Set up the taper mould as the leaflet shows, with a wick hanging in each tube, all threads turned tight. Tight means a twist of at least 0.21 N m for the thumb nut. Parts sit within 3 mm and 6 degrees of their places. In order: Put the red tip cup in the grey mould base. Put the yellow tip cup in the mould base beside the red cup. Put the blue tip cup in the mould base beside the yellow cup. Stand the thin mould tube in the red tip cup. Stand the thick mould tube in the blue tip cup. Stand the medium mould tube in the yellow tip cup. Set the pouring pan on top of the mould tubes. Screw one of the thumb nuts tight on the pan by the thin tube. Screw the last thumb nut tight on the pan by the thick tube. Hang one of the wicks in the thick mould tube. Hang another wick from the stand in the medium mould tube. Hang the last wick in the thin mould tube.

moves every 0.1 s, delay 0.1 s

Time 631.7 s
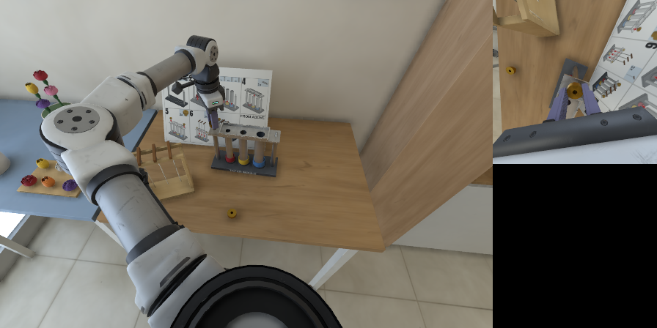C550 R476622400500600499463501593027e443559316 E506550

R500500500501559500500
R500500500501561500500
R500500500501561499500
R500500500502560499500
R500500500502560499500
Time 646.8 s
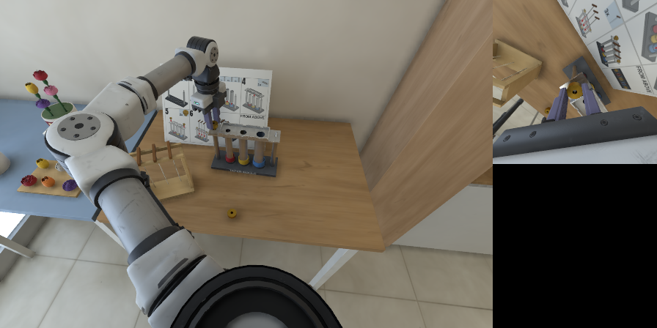C550 R476623400500600499560501580027e443563316 E506550

R500500500502561499500
R500500500501561499500
R500500500501560499500
R500500500501560499500
R500500500501560499500
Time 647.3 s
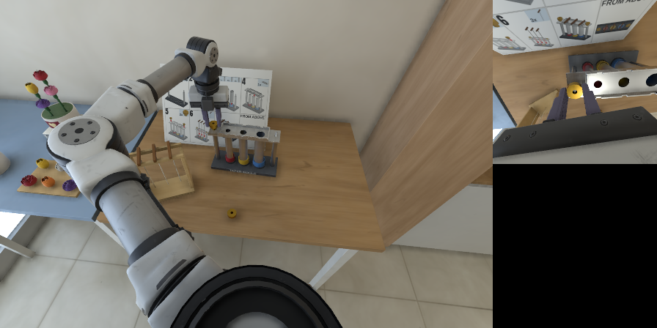C550 R476623400500600500598500478027e442565316 E506550

R500500500501561499500
R500500500501561499500
R500500500501560499500
R500500500501560499500
R500500500501560499500
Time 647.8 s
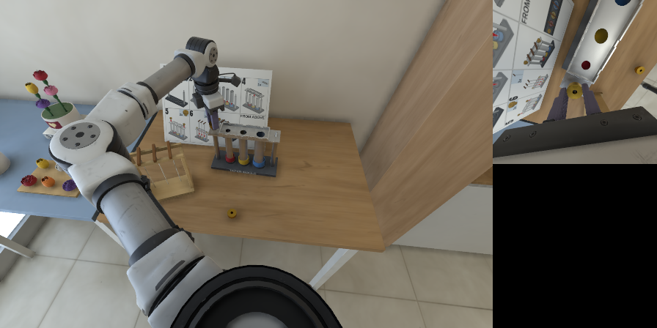C550 R476623400501600500539499408027e442567316 E506550

R500500500501561499500
R500500500501560500500
R500500500501560500500
R500500500501560500500
R500500500501561499500
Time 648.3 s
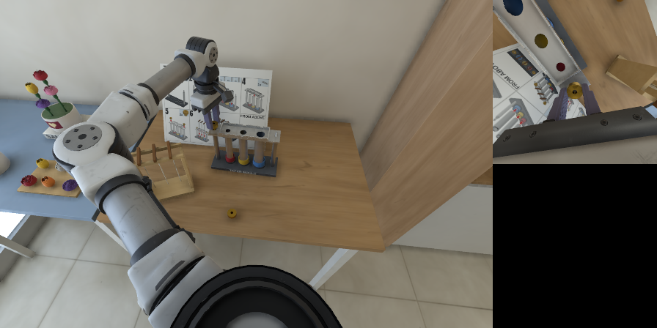C550 R476623400500600499432499427027e442568317 E506550

R500500500501561499500
R500500500501560499500
R500500500501560499500
R500500500501548499500
R500500500501526499500
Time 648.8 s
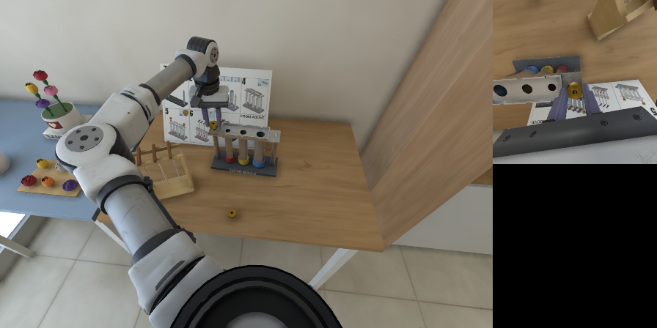C550 R476623400500600499401500511027e442569317 E506550

hold
hold
hold
R500500500500500500511
hold
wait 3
